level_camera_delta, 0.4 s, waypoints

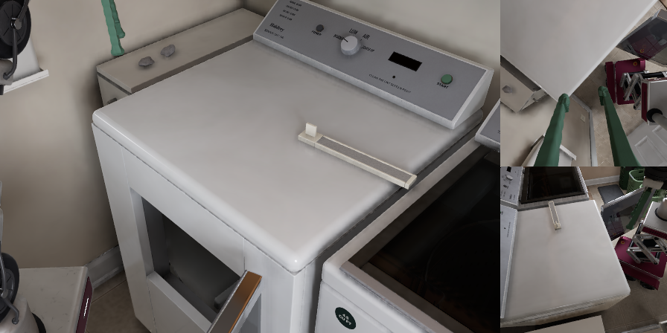R -287 530 1079, 6 100 4, 15 3 -99, 60. Camera 1763, 0 63 77, 100 0 0

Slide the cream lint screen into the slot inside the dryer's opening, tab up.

R638553492511471479500
